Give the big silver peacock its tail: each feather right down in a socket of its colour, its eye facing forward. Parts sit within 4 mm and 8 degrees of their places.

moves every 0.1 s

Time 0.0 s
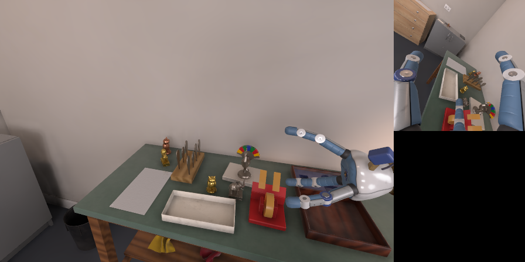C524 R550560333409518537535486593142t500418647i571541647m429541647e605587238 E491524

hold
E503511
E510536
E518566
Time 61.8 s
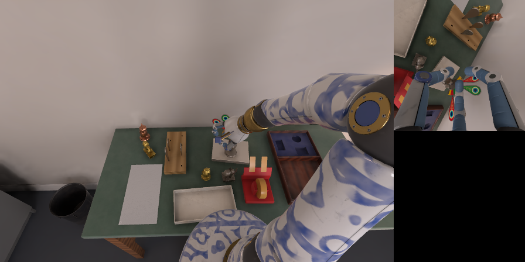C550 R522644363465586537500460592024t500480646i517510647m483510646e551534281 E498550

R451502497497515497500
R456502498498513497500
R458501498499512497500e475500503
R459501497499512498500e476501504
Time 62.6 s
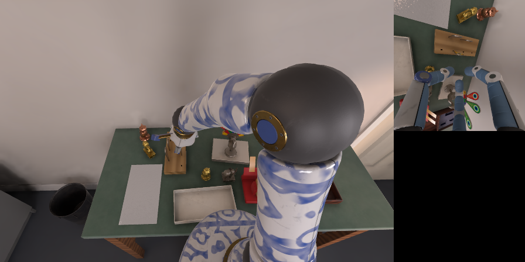C550 R484646361489589544533461586024t500480646i517510647m483510646e525535284 E498550

R452514499502515497500
R460524502502512498500
R473534505502508499500
R486537506501505500500
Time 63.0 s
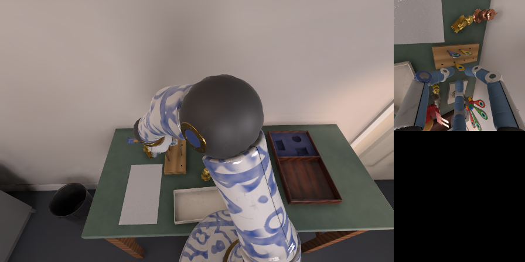C550 R468656362501588547546458578024t500480646i517510647m483510646e506543290 E498550

R495532506
R499521504
R501510501
hold
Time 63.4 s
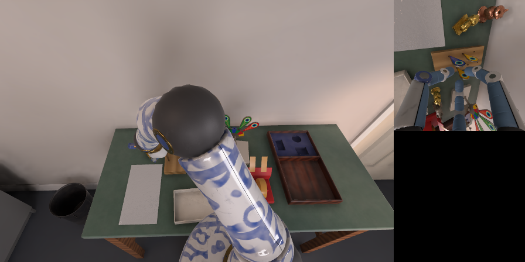C550 R466666364501588547548458577024t500480646i517510647m483510646e499548293 E498550

hold
hold
R499506504500498500500
R498513508500496499500
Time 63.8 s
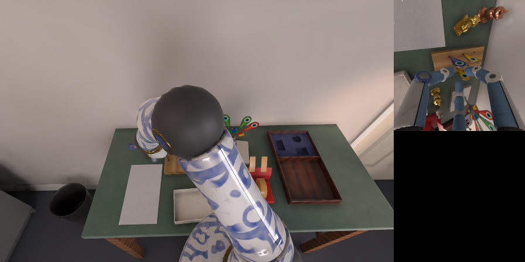C550 R466666364501588548547458577024t500480646i517510647m483510646e498549294 E498550

R499519511
R500522512
R500520511e491514513
R500515509t500503500i497498500m502499500e494511511
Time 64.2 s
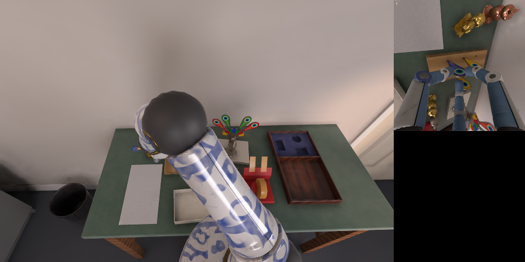C550 R466676369500588547544457579024t500480646i517510647m483510646e493555299 E498550

R501509505t500505500i495497500m504498500e495507505
R500505502e497504501
Rt500505500i495497500m504497500e499502500
Rt500505500i495497500m504497500
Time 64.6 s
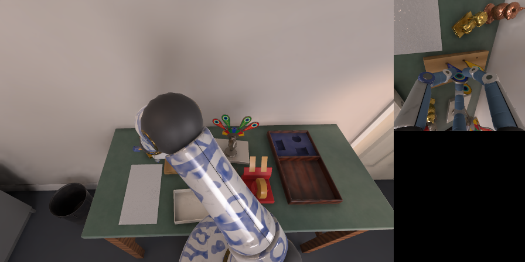C550 R466678371500588547544457579014t500485647i513508647m487508647e492557301 E498550

Rt500505500i495497500m504497500
Rt500505500i495497500m505498500
Rt500505500i495497499m501500500
R500499500t500505500i499499499
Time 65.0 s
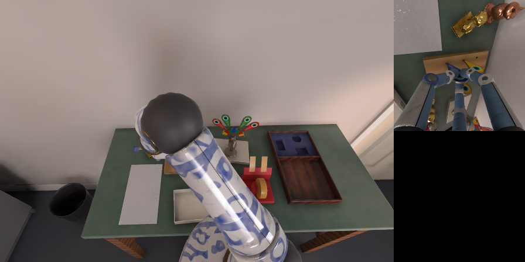C550 R466678371500588548544457579005t500491647i508504648m489507648e492557301 E498550

R500494500t500504498i493497496m507495496
R500487500t500509494i485492490m517489489
R500481500t500515489i477487483m525485482
R500478500t500517489i476487482m526485481
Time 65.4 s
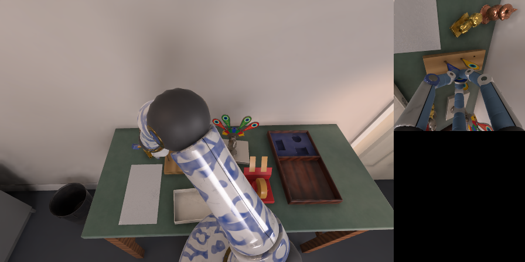C550 R466673371500588548544457579000t500493646i506502646m490505646e495554300 E498550

R499478500m525486482
R499481500m524487483
R500489500
hold
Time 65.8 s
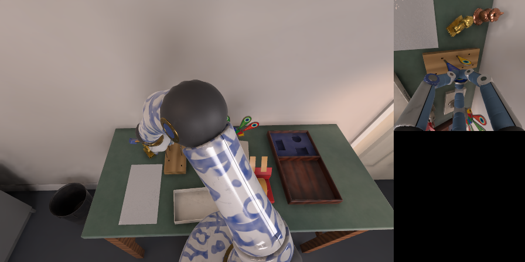C550 R466666371500588548544457579000t500493645i506502646m491505646e500550299 E498550

hold
hold
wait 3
R500501500
hold
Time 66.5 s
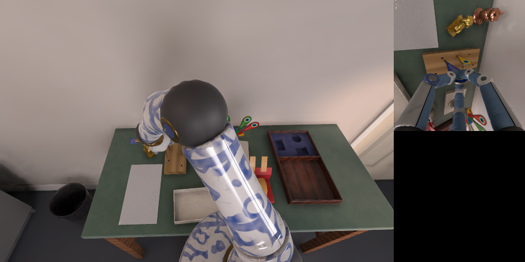C550 R466666371500588548544457579000t500493645i506502646m491505646e500551299 E498550

hold
hold
R504488500500498501500
R509475500500496501500
R516464500500494500500
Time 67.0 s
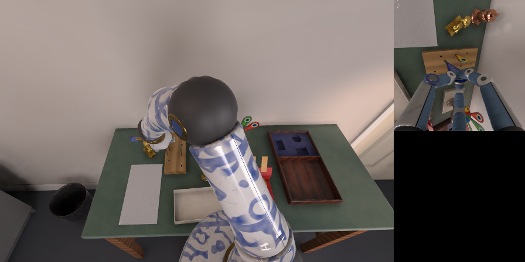C550 R467663371498588548543458580000t500493645i506502646m491505646e505547298 E498550

R521459502500492500500
R529460503501489500500
R536463503501485500500
R541472502502482499500
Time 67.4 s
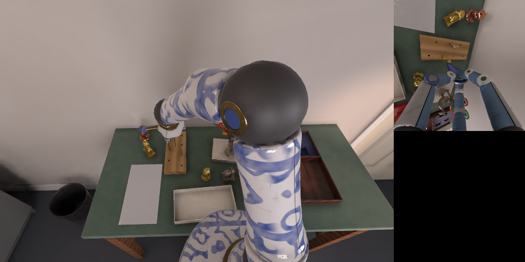C550 R477646372492587548531457584000t500493645i506502646m491505646e523538291 E498550

R545481503503481499500
R545488503503480499500
R545492504503480498500
R546495504503480497500e531498495
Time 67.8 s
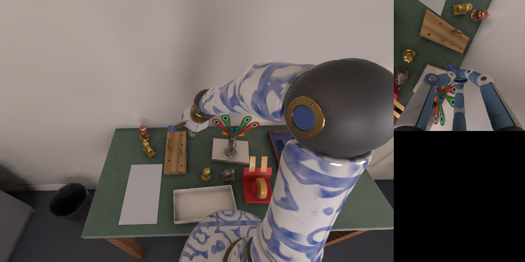C550 R498638373478585547502452588000t500493645i506502646m491505646e538535285 E498550

R548495505502479497500e530499496
R549495505502477497500e532502499
R551494505501476497500
R553494506501475497500
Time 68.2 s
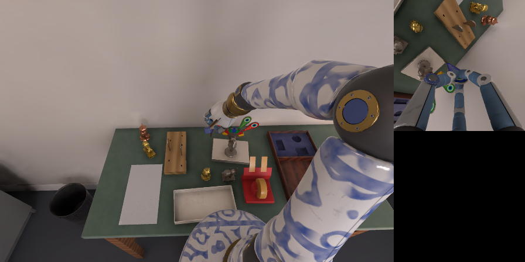C550 R518636374467586540471451582000t500493645i506502646m491505646e552536284 E498550

R553495508500475497500
R549496513499476498500
R541498523497478500500
R532502532495482501500
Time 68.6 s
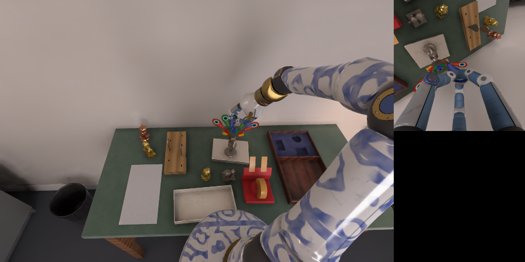C550 R539634380457587525443453567000t500493645i506502646m491505646e570544292 E498550

R520506536494488501500
R510510534494493501500
R503514523496496501500
R501515511
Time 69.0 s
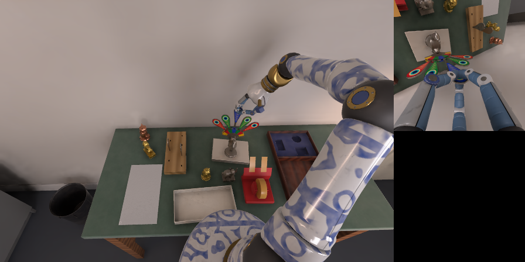C550 R544638392453587511435457563000t500493645i506502646m491505646e576558309 E498550

R500508503500500500500
R500502501
hold
hold
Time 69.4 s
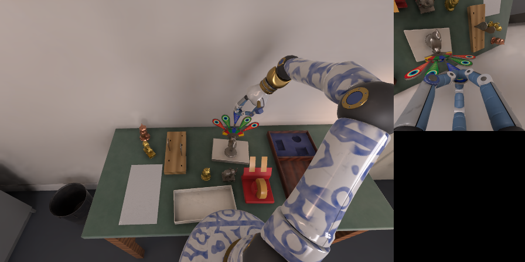C550 R545641394452587510435457563000t500493645i506502646m491505646e577559311 E498550

hold
hold
R500499500
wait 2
R501501499
R501503499500499499500
R501504500
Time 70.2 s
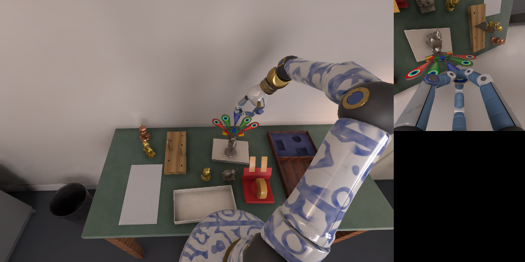C550 R545641394453587510435457563000t500493645i506502646m491505646e577559311 E498550

R500504501
R500504501
R500504501
R500504501
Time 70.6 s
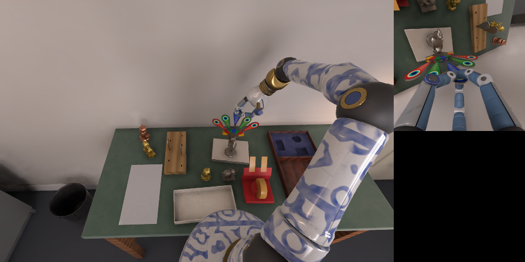C550 R545643394453588510434458562000t500493645i506502646m491505646e577560312 E498550

R500504500
hold
hold
hold
R500505500
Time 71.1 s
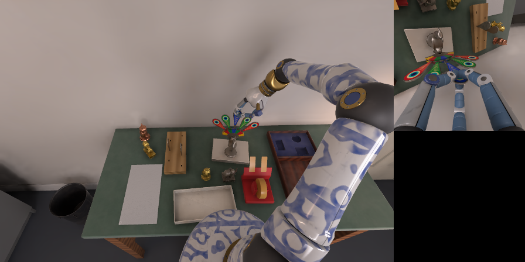C550 R545644394453588510434458562000t500493645i506502646m491506646e577560312 E498550

R500509500
R500510500
R500511500501499500500m523485483
R500512500
